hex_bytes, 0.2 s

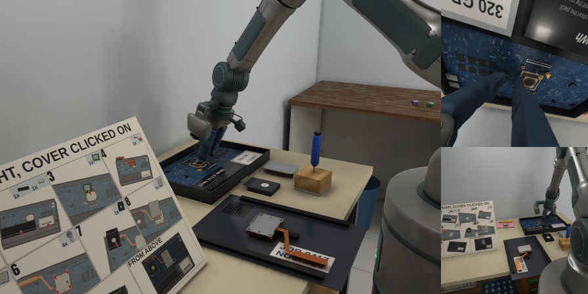R -54 437 1100, -32 94 13, -52 -6 -85, 20. Base. Camera 471, 0 35 94, 100 1 0

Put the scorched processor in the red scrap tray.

8107F881F800800800C85800800800
